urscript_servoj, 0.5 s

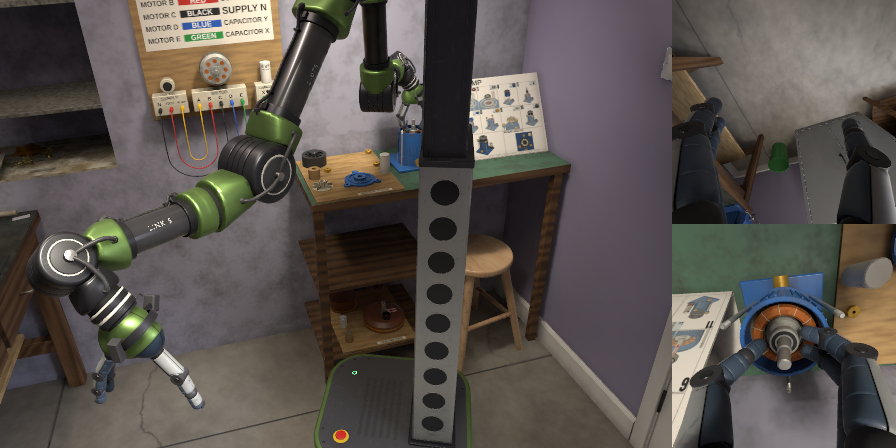R joints 93 4 92 -36 -78 -116, -2 -661 145, 0 0 -100, 91 42 0, 37, tips 0 -28 146, 12 26 147, -12 26 146. L joints 60 33 62 -37 -112 -69, 298 723 209, 0 0 -100, -100 0 0, 126, tips 0 75 145, 12 -74 147, -12 -74 147. Torso joints 817. Base. Camera -110 1235 806, 19 -85 -49, -98 -19 -5
servoj([1.6147, 0.0777, 1.6020, -0.6254, -1.3578, -2.0164]) # right
rq_move(179) # right
set_thumb([0.000, -0.028, 0.146]) # right
set_index([0.012, 0.026, 0.147]) # right
set_middle([-0.012, 0.026, 0.146]) # right
servoj([1.0509, 0.5713, 1.0755, -0.6467, -1.9583, -1.2063]) # left
rq_move(0) # left
set_thumb([0.000, 0.075, 0.145]) # left
set_index([0.012, -0.074, 0.147]) # left
set_middle([-0.012, -0.074, 0.147]) # left
set_torso([0.817])
set_base([0.000, 0.000, 0.0000])

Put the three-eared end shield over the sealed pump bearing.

servoj([1.6150, 0.0787, 1.6404, -0.6202, -1.3894, -2.0399]) # right
set_index([0.012, 0.027, 0.147]) # right
set_middle([-0.012, 0.027, 0.146]) # right
set_base([0.000, 0.000, 0.0002])
